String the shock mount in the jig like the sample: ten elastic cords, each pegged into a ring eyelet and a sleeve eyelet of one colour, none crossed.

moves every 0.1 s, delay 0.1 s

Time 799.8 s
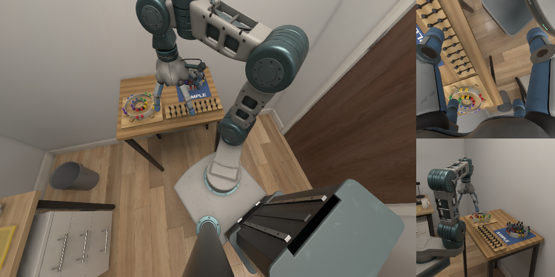C563 R472600347500600500420500440160t500407658i593500658m500593658r407500658e535544317

hold
B505500500
B515500500
B523500500
B522500500
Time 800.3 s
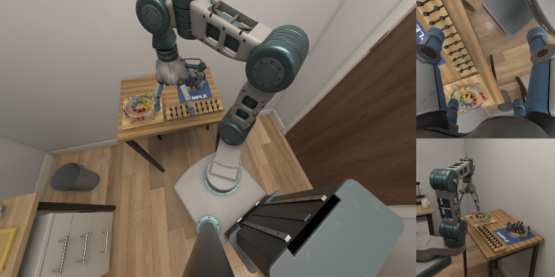C563 R472600347500600500420500440160t500407658i593500658m500593658r407500658e535544316

B512500500
hold
hold
hold
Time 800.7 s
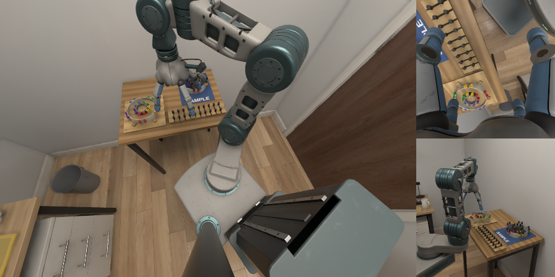C563 R472600348500600500420500440160t500407658i593500658m500593658r407500658e534544317

hold
hold
R491504506500497500500t500506500i494500500m500494500r506500500e488503494
R482508512500495500500t500512500i488500500m500488500r512500500e475507487
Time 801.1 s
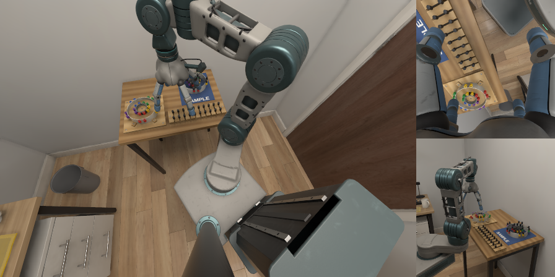C563 R470601349500600500421500439160t500408658i592500658m500592658r408500658e532545316

R473511515500493500500t500511500i489500500m500489500r511500500e463506485
R469512519500490500500t500511499i489500499m500489499r511500499e458500497
R464515524501489500500t500511500i489500500m500490500r511500500e459495512
R460519527501488500500t500511500i489500500m500489500r511500500
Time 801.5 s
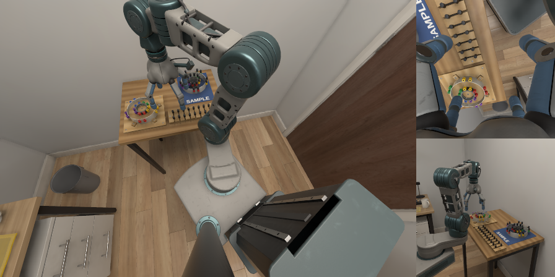C563 R457607357500600499429499429134t500424657i577500658m500577658r423500658e516544316

R460522527501487500500t500512500i488500500m500489500r511500500
R460524527501487500500t500511500i489500500m500489500r511500500
R461525526501488501500t500512500i489500500m500489500r511500500
R464524524501489501500t500512500i489500500m500489500r511500500
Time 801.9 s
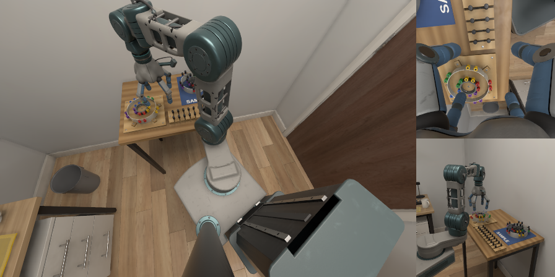C563 R441617368501600499444499417106t500439658i564500658m500564658r436500658e499544327

R469522520501490501500t500512500i489500500m500489500r511500500
R474520516502492501500t500512500i488500500m500488500r512500500
R482515512501494501500t500512500i488500500m500488500r512500500
R492507506t500511500i488500500m500488500r512500500
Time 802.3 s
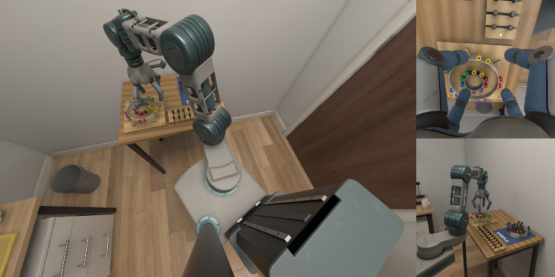C563 R431625375501600499454500411081t500453658i552500658m500552658r448500658e489546333

Rt500506500i489500500m500488500r512500500
Rt500503500i494500500m500494500r506500500
Ri498500499m500498499r502500499
R505505498501498500500i498500500m500498500r502500500
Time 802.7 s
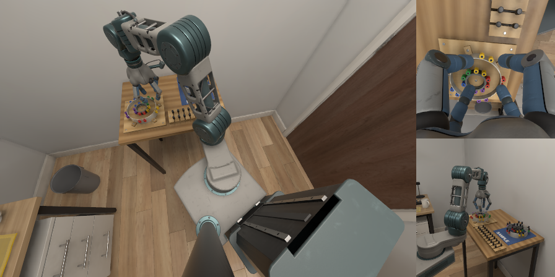C563 R429626376500600500455500411061t500461658i541500658m500541658r459500658e487547335

R517514494500493500500i498500500r502500500
R529521491500485500500m500498500
R536527489500473500500
R535530488500465500500
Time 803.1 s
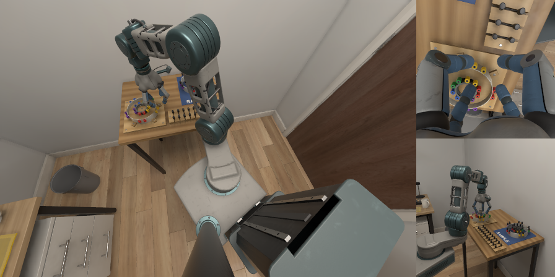C563 R438633373500600500471500404059t500461658i539500658m500539658r461500658e492546333

R531531490500464500500
R524530492500470500500
R515528495500481500500
R507521497500490500500
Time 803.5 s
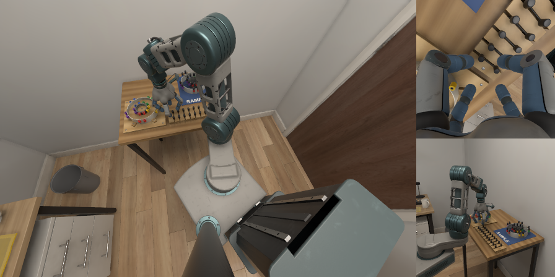C563 R450646369500600500518500402059t500461658i539500658m500539658r461500658e500545332

R502511499
hold
hold
hold
hold
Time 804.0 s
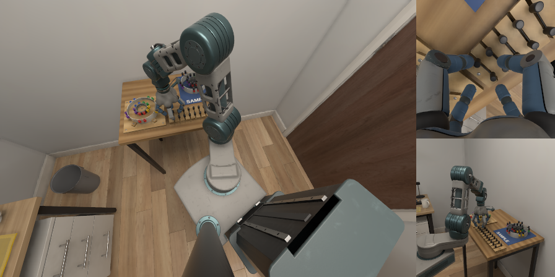C563 R451651369500600500524500403059t500461658i539500658m500539658r461500658e500546333

R503499489
R505500479
R506500476
R505500480
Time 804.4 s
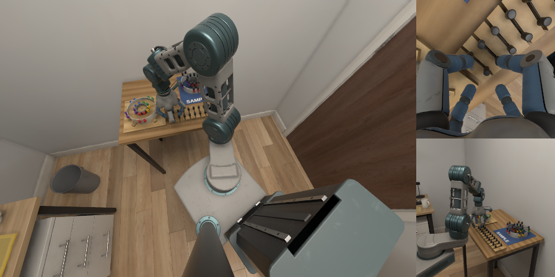C563 R453650362500600501523501403059t500461658i539500658m500539658r461500658e503544330

R503500488
hold
R500500499
hold
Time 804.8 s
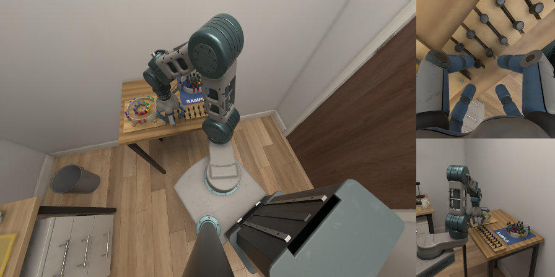C563 R454650359500600500523500403059t500461658i539500658m500539658r461500658e505544328

R500500502
R497500511
R495500520
R494500523
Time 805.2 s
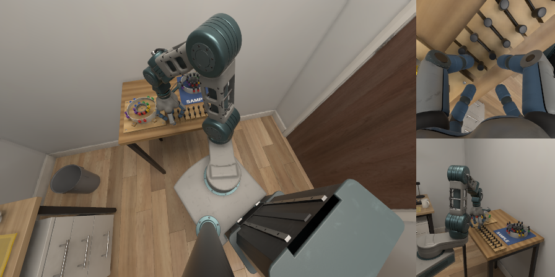C563 R453650362500600500523500403059t500461658i539500658m500539658r461500658e503544329

R495500520
R497500512
hold
hold
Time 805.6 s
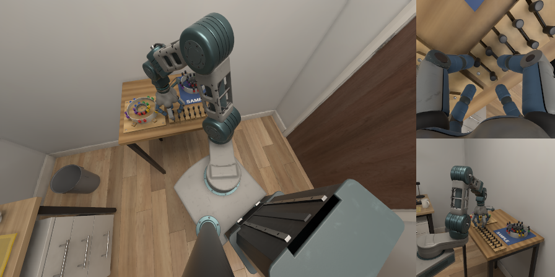C563 R451651368500600500523500403059t500461658i539500658m500539658r461500658e500546333

hold
R500505501
R500510501
R500512501
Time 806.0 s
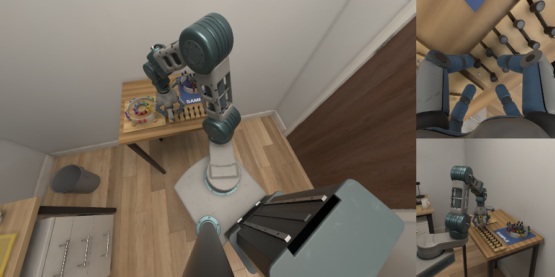C563 R451653369500600500523500403059t500461658i539500658m500539658r461500658e499546334

R500511500
R500508500
R500505500
R500503500
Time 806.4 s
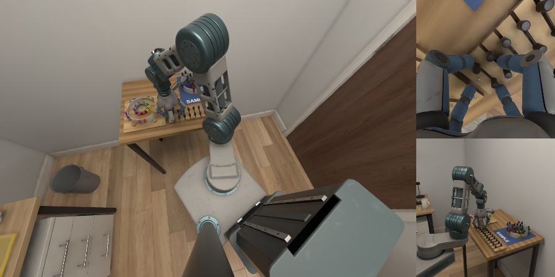C563 R451656369500600500523500403059t500461658i539500658m500539657r461500658e497546335

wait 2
R500500500m500499500
R500498500t500505500i495500500m500495500r506500500
R500497500
Rt500505500i495500500m500495500r506500500
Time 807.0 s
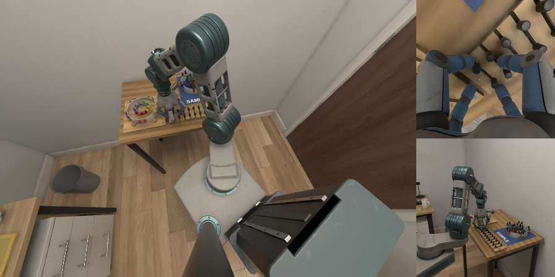C563 R451655369500600500523500403056t500463658i538500658m500538657r463500658e497546335

Rt500505500i495500500m500495500r506500500
Rt500505500i495500500m500495500r506500500
Rt500505500i495500500m500495500r506500500
Rt500505500i495500500m500495500r506500500
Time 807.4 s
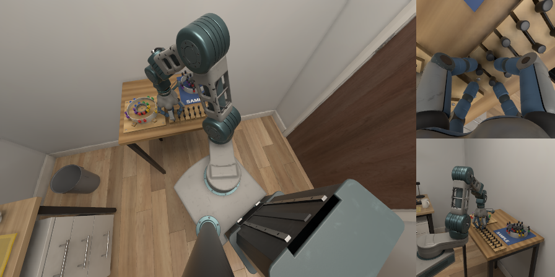C563 R451655369500600500523500403043t500469658i531500658m500532657r470500658e497546335

Rt500505500i495500500m500495500r506500500
Rt500506500i495500500m500495500r506500500
Rt500506500i495500500m500495500r506500500
Rt500506500i495500500m500495500r506500500
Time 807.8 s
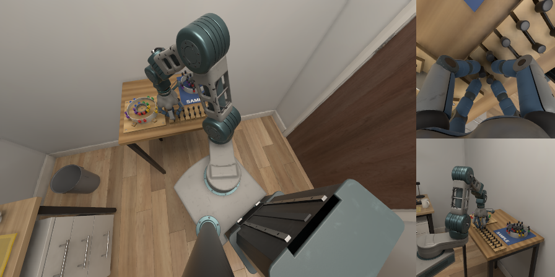C563 R451655369500600500523500403029t500477658i525500658m500525657r478500658e497546335

Rt500506500i495500500m500495500r506500500
Rt500506500i494500500m500495500r506500500
Rt500500499i494500500m500500499r506500500
Rt500499499i494500500m500500499r506500500
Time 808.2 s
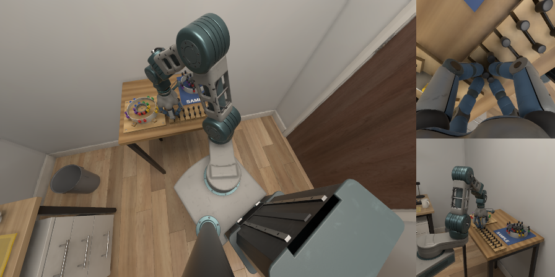C563 R451655369500600500523500403021t500482659i519500658m500522658r485500658e497546335

Ri499500499r506500499
Rr506500500
Rt500503498i494500497m500496498r505500497
Rt500507497i487500495m500490496r509500494
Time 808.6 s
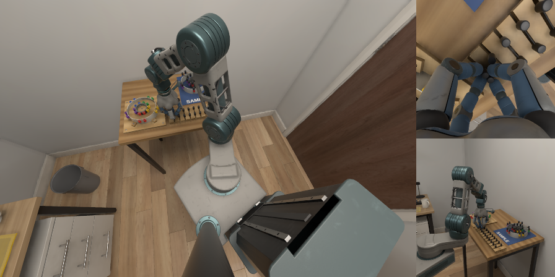C563 R451655369500600500523500403023t500481658i518500658m500522657r490500658e497546335

Rt500508496i485500493m500488494r511500492
Rm500489495
Rr511500494
Ri487500494
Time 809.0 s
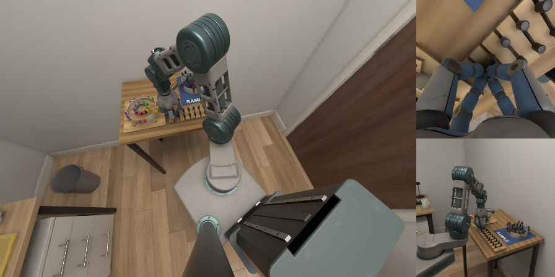C563 R451655369500600500523500403019t500482657i516500657m500520656r491500657e497546335

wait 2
Rt500505497i489500494m500492496r508500495
Rt500499499i498500497m500498498r497500498
Rt500492501i509500500m500506501r485500501
Rt500490501i513500500m500508501r482500501
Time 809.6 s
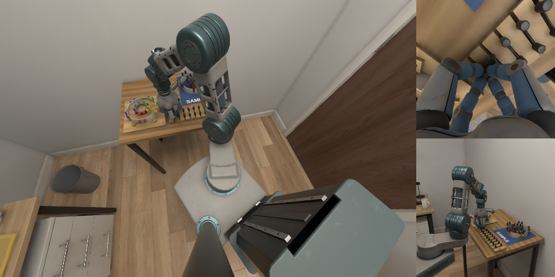C563 R451655369500600500523500403020t500481656i516500657m500520656r490500656e497546335

Rt500491501i513500501m500508501r484500501
Rt500496501i507500501r492500501
Rt500499500i502500500r497500500
hold
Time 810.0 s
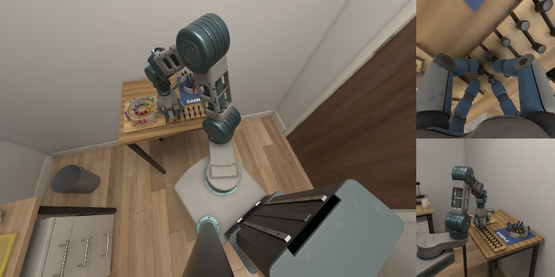C563 R451655369500600500523500403038t500471658i529500658m500528657r472500657e497546335

hold
R501500500m500499500
Rt500505500i495500500m500496500r505500500
hold
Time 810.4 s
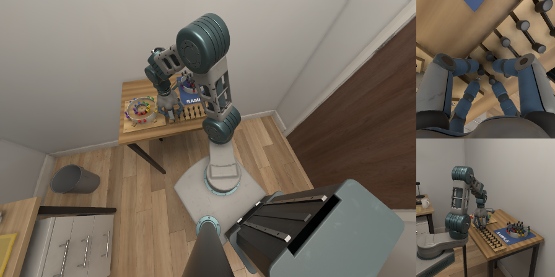C563 R451655369500600500523500403039t500471657i528500657m500529657r472500657e498546335

Rt500505500m500496500r505500500
Rt500505500i495500500m500496500r505500500
Rt500505500i495500500m500496500r505500500
Rt500505500i495500500m500496500r505500500
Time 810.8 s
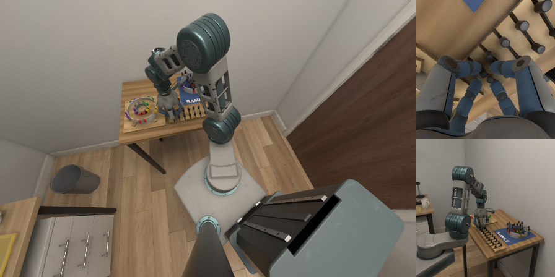C563 R451655369500600500523500403028t500477657i523500657m500524657r477500657e498546335

Rt500505500i495500500m500496500r505500500
Rt500500499i495500500m500501500r505500500
Rt500499500i495500500m500501500r505500500
Ri495500500r505500500
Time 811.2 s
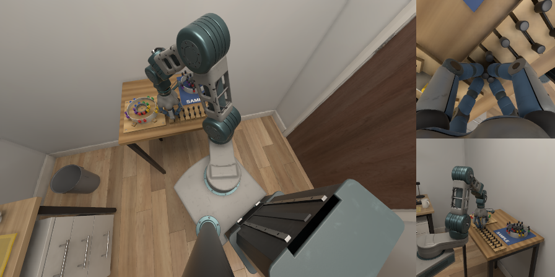C563 R451655369500600500523500403023t500481657i517500658m500523658r484500657e498546335

Ri495500500r505500500
Ri499500500r505500500
Rt500504498i495500497m500495498r504500497
Rt500508496i489500493m500488495r510500493
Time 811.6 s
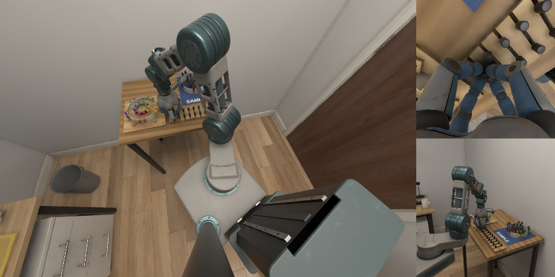C563 R451655369500600500523500403024t500480658i515500658m500524658r488500658e498546335

Rt500508496i487500493m500487494r511500493
Rm500489495r511500494
hold
hold
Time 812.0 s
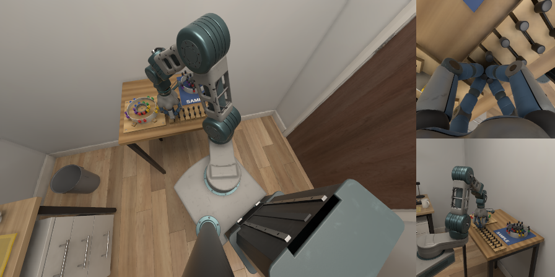C563 R451655369500600500523500403020t500482657i513500657m500521657r488500657e498546335

hold
R500485500t500509496i486500492m500487494r514500492
R499470501t500515492i476500485m500477488r523500486
R492461503500500499500t500521488i468500478m500469481r531500478
R482461507500500497500t500524485i464500473m500466477r534500474
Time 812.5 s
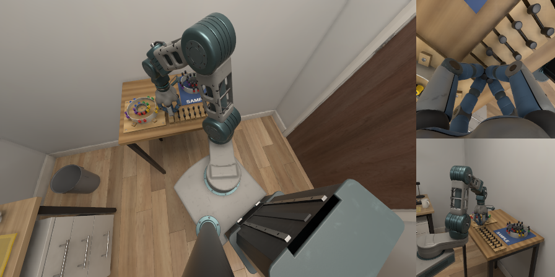C563 R450644370500600501523500403018t500483656i513500657m500520656r490500656e501545332

R467472513500500497500t500526483i461500469m500463473r537500470
R456486518500500497500t500527482i460500467m500461471r538500468
R451496521501500497500
R450500521501500497500
